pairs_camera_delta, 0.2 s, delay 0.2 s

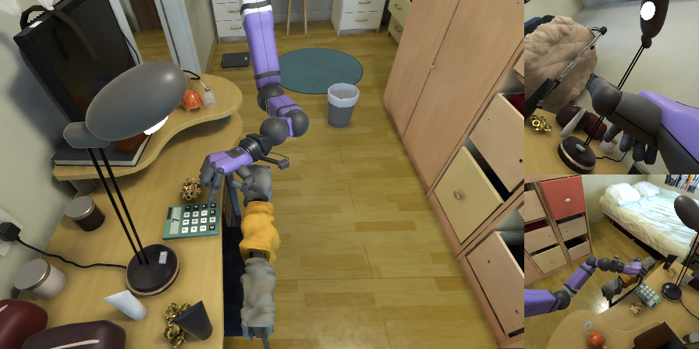R -120 54 662, -48 86 17, -55 -14 -83, 0, tips 62 56 51, 18 51 120, 6 36 87, -9 32 79, -20 33 72. Base. Camera 1395, -6 -66 -75

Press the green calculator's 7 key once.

position x=+15 y=-5 z=-4 rotation rx=-0.6 ry=-1.7 rz=-1.1 thumb thumb_x=+0 thumb_y=+0 thumb_z=+0 index index_x=+0 index_y=+0 index_z=+0 middle middle_x=+0 middle_y=+0 middle_z=+1 ring ring_x=+0 ring_y=+0 ring_z=+0 little little_x=+0 little_y=+0 little_z=+0 | base forward=+0 left=+0 turn_left=+0.0
